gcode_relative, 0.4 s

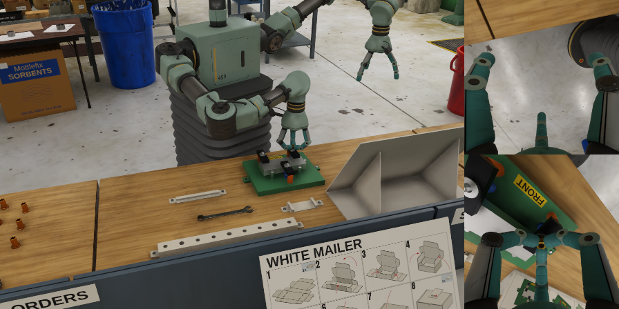R 417 43 71, -1 -1 -100, 14 99 -1, 8, tips 0 -12 131, 10 6 131, -10 6 132. L 375 477 234, 0 0 -100, 0 -100 0, 142, tips 0 82 147, 71 -41 147, -71 -41 147. Base. Camera 1321 -791 788, -72 46 -52, 56 83 -3

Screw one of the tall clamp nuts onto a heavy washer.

T1 G91 G1 X0.0 Y0.0 Z0.0 A0.0 B0.0 C0.0 S18.3
T1 M100 (thumb) 0.0 -10.2 3.1
T1 M100 (index) 11.5 7.4 6.1
T1 M100 (middle) -12.8 6.5 7.3
